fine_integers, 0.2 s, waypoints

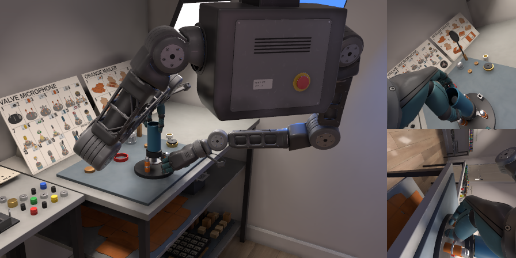R 358 167 37, 67 40 -62, -50 87 2, 4, tips 14 33 124, 16 61 126, 6 44 74, -10 40 66. L 418 202 188, 1 -1 -100, -92 -40 0, 55, tips 15 -11 124, 24 -82 125, 6 -82 125, -10 -40 66. Base. Camera -975 498 738, 89 -28 -37, -29 -96 3
35759,16742,3734,-5755,21854,2999,446,1433,3297,12446,1553,6080,12555,648,4406,7425,-1015,4009,6636,41772,20203,18839,26217,-17178,170,5529,1516,-1142,12424,2387,-8158,12549,646,-8184,12514,-980,-4023,6591,0,0,0

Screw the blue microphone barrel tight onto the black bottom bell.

35497,16335,2357,-5887,22063,2788,485,2030,3219,12484,1741,6104,12543,641,4395,7354,-1013,4009,6646,41600,20150,18816,27128,-15911,-67,5526,1528,-1132,12425,2386,-8196,12546,650,-8200,12517,-979,-4025,6598,0,-4,0
